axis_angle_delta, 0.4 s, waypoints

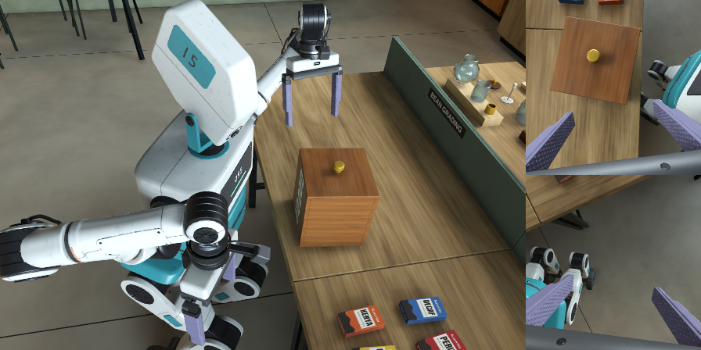R 249 -362 281, 0 0 -100, 0 -100 0, 128. L 273 226 321, 16 -19 -97, -75 -67 0, 128. Base. Camera 447 -718 1029, -22 68 -70, 94 34 4

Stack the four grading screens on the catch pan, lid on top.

done
